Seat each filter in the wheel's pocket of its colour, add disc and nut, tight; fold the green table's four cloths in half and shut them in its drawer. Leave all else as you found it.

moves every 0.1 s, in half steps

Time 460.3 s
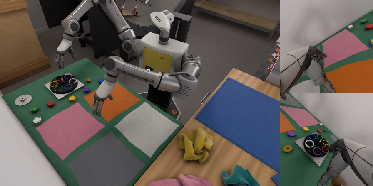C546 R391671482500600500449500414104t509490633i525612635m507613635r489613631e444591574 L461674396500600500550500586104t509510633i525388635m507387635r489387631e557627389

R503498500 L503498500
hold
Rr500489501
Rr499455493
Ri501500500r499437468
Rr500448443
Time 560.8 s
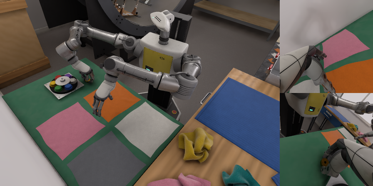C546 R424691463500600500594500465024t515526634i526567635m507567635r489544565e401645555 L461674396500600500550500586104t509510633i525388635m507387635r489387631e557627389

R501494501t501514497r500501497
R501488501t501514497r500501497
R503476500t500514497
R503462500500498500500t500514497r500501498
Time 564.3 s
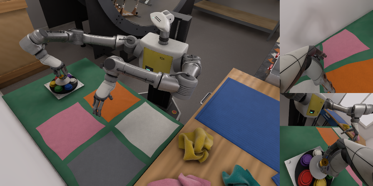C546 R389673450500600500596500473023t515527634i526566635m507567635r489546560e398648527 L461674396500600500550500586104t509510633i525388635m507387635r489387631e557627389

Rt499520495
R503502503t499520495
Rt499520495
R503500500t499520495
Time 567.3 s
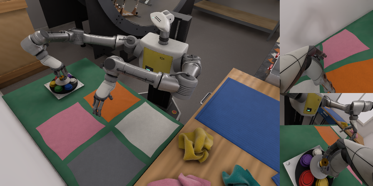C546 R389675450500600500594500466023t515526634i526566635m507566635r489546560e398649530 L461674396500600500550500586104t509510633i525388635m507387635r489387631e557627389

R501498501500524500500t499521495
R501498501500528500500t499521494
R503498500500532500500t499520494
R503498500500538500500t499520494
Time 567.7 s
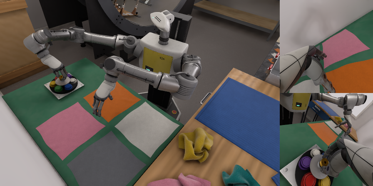C546 R389675450500600501586500449023t515526634i526566635m507566635r489546560e398648536 L461674396500600500550500586104t509510633i525388635m507387635r489387631e557627389

R501500501500542500500t499521494
R501498501499546501500t499520495
R501498501499550501500t499520495
R501498501499554501500t499520495e513476553
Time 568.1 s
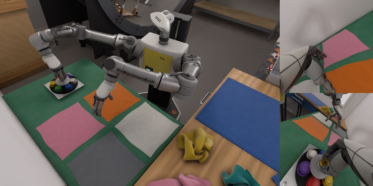C546 R389675449500600501568501427023t515527634i526566635m507567635r489546560e399646545 L461674396500600500550500586104t509510633i525388635m507387635r489387631e557627389

R503500503497558500500t499520495
R503500503499558499500t499520495
R503500503500558500500t499520495i498491497
R503500503500558500500t499520495
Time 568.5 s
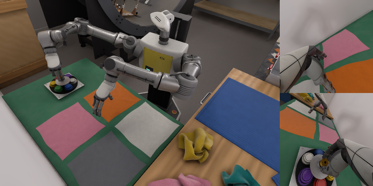C546 R389675449501600500534500406023t515527634i526566635m507567635r489546560e402640555 L461674396500600500550500586104t509510633i525388635m507387635r489387631e557627389

R503498503499558501500t498520495
R503500503499558501500t498520495
R504500501500558500500t498520495
R503500503500558500500t498520495
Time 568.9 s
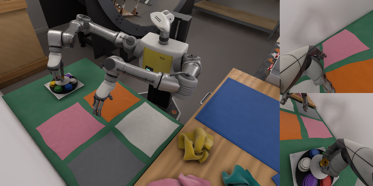C546 R389675449500600500488500401023t515527634i526566635m507567635r489546560e404637561 L461674396500600500550500586104t509510633i525388635m507387635r489387631e557627389

R503500503500558500500t498519494m499491496
R504500501501560501500t498519494
R504500501501560501500t498519494
R504500501501558501500t498519495
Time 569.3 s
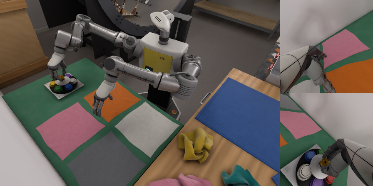C546 R388675449501600500448500414023t515528634i526567635m507567635r489546560e404638560 L461674396500600500550500586104t509510633i525388635m507387635r489387631e557627389

R504500501500558500500t498519495
R504500501501558501500t498518495
R506500503501558501500t498519495
R506500503501558501500t498518495i498489496e485514449
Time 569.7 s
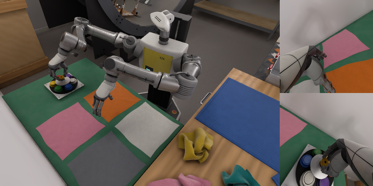C546 R388675450500600499418500442023t515528634i526567635m507568635r489546560e401640554 L461674396500600500550500586104t509510633i525388635m507387635r489387631e557627389

R506500503503558500500t498518495m500490496
R504500501503558500500t498518495
R504500501503558500500t498518495
R506500503503560500500t498518495e493498438
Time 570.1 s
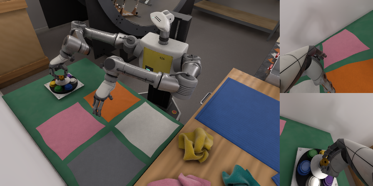C546 R388675450500600499402500480023t515528634i526567635m507568635r489546560e399643543 L461674396500600500550500586104t509510633i525388635m507387635r489387631e557627389

R507500501503560500500t498518495e498480441
R507500501503558500500t497518495e503470442
R507500501503558500500t497518495e504468446
R507500501503558500500t497518495e510454449
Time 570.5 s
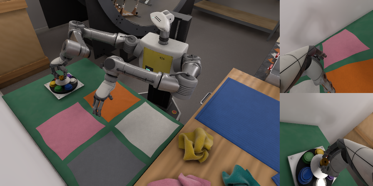C546 R388675450500600499402500521023t515528634i527567635m507568635r489546560e399637533 L461674396500600500550500586104t509510633i525388635m507387635r489387631e557627389

R507500501503558500500t497517495e519436451
R507500501501558499500t497517495e523432453
R507500501500556500500t497517495e524438454
R507500501501554501500t497517495e523448453
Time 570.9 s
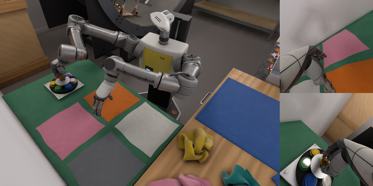C546 R388675450500600499416501555023t515528633i527568635m507568635r489546560e404624524 L461674396500600500550500586104t509510633i525388635m507387635r489387631e557627389

R507500501503550500500t497517495e521458454
R507500501501546499500t497517495e523460458
R507500501501540499500t497517495e522464463
R507498501501536499500t497517495e519472466
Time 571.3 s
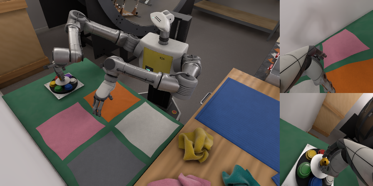C546 R388675450500600500442500582023t515528633i527567635m507568635r489546560e408615517 L461674396500600500550500586104t509510633i525388635m507387635r489387631e557627389

R506498500501530499500t497518496e519474468
R506500500500526500500t497518496e519476471
R507498501500522500500t497518496e516480474
R507500501500518500500t497518495e514484477
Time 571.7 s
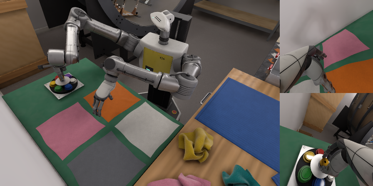C546 R389675451500600500459500591023t515528634i527567635m507567635r489546560e412610513 L461674396500600500550500586104t509510633i525388635m506387635r489387631e557627389

R506500500501514499500t497518495
R506498500501508499500t497518495e509490481
R506500500501504499500t497518495e508492486
R506500500500502500500t497518495
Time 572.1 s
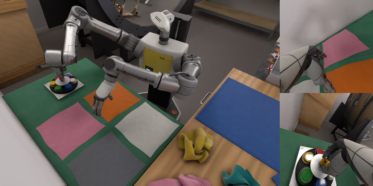C546 R388675451500600500466500594023t515528634i527567635m507568635r489546560e414608511 L461674396500600500550500586104t509510633i525388635m507387635r489387631e557627389

Rt497518495
Rt497518495
Rt497518495
Rt497518495
Rt497518495
Rt499509498i498494499m500495499
Rt500499500i500499500m500499500
Ri500501500m500501500
hold
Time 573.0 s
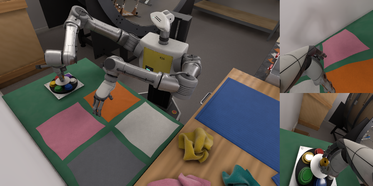C546 R389675450500600500466500594027t515526634i527569636m508569635r489546560e414607511 L461674396500600500550500586104t509510633i525388635m507387635r489387631e557627389

Rt500499500i500501500m500501500
hold
Rt499495500i500504500m500505500r500500501
Ri499509499m500510499r500498505
Rt500497500i498509499m499508500r500499506
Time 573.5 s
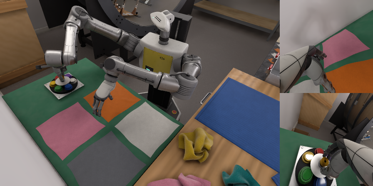C546 R389675450500600500466500594035t514523634i527574635m508575635r489546562e414608511 L461674396500600500550500586104t509510633i525388635m507387635r489387631e557627389

Rt500501500i499505500m499504500r500499506
Rt500501500i500501500r500499506
Rt500501500i500499500
R503496503500496500500i500499500r500499503
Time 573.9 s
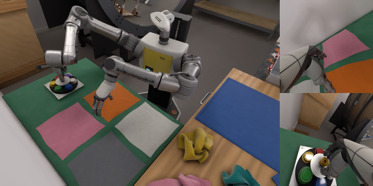C546 R389675450500600500466500594040t514523634i526579635m507579635r489544570e414608511 L461674396500600500550500586104t509510633i525388635m507387635r489387631e557627389

R503496503500492500500e504494496
R503498500500482500500r500500501e510486498
R503498500499472501500
R503498500499460501500
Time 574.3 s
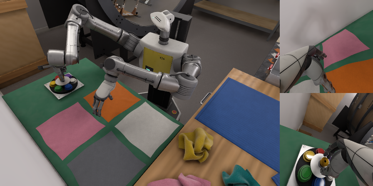C546 R389675450500600500458500591039t514523634i526578635m507579635r489543571e415605513 L461674396500600500550500586104t509510633i525388635m507387635r489387631e556627389

R501496501500450500500e495498528
R501498501500438500500
R501498501500426500500
R503496500499416501500
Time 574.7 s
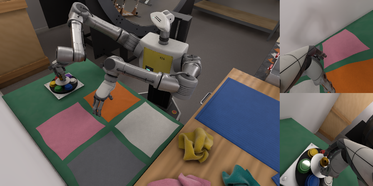C546 R389675450501600500422500562039t514523634i526578635m507579635r489544571e413606522 L461674396500600500550500586104t509510633i525388635m507387635r489387631e556627389

R503496500499410501500
R503498500499408501500
R501498499497406500500
R501498499499406499500
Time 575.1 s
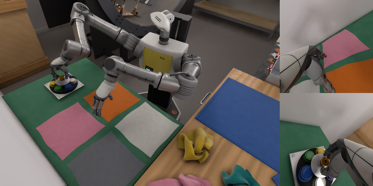C546 R389675450500600501400500502039t514523634i526578635m507579635r489544571e409612539 L461674396500600500550500586104t509510633i525388635m507387635r489387631e556627389

R501498501499406499500
R504496501497406500500
R501496501497406500500
R503496500499406499500e507524559
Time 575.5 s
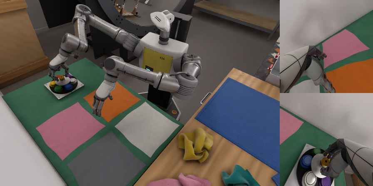C546 R389675450500600501421501439039t514523634i526578635m507579635r489544571e408620555 L461674396500600500550500586104t509510633i525388635m507387635r489387631e557627389

R501498501497406497500
R501496501497406497500
R501496501497408497500
R500496500499408499500
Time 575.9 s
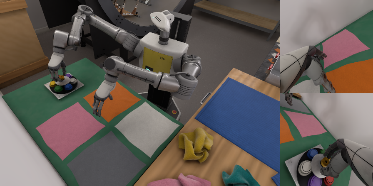C546 R389675450500600501476501403039t514523634i526578635m507579635r489544571e409623561 L461674396500600500550500586104t509510633i525388635m507387635r489387631e557627389

R501496499499406499500e493484463
R503496500499406499500
R504494498500406497500
R506496500500408497500
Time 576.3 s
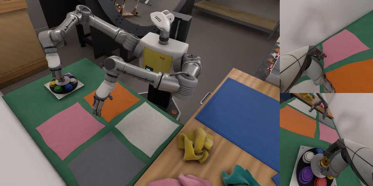C546 R389675450499600501541501409039t514523634i526578635m507579635r489544571e408620553 L461674396500600500550500586104t509510633i525388635m507387635r489387631e557627389

R506496497500412497500e485496408
R504496498500420497500
R506494500503428497500
R504496501503440497500
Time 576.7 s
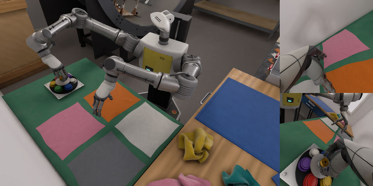C546 R389675450499600499585500447039t514523634i526578635m507579635r489544571e405620537 L461674396500600500550500586104t509510633i525388635m507387635r489387631e557627389

R503498500501452499500
R503498500501466499500
R504498501503476500500e500498462
R504498501503486500500
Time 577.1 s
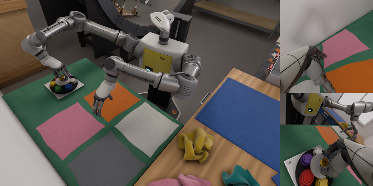C546 R389675450500600500596500471039t514523634i526578635m507579635r489544571e405621529 L461674396500600500550500586104t509510633i525388635m507387635r489387631e557627389

hold
hold
hold
Rt500503500i500497500m500497500
Rt501505500i500496500m500495500
